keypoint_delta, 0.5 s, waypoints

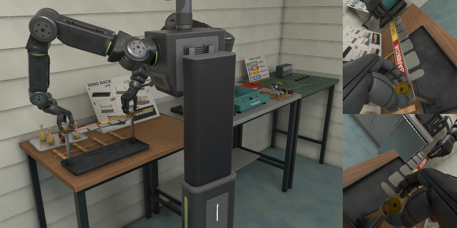R -209 493 1521, -1 100 0, -59 -1 -81, 37, tips 12 15 105, 20 64 105, 5 64 105, -8 34 56, -18 33 50. L -459 495 1293, -1 100 1, -57 0 -82, 19, tips 13 -23 104, 20 -53 105, 5 -55 105, -8 -34 48, -18 -35 43. Base. Camera 1534, -1 32 95, 100 2 0

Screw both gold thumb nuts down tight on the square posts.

R502501503494501511512501490t500500500i501501500m500500500l500500500 L502499501500500521501501472t500482494i498508497m500509496r499499499l500500500 B500500500
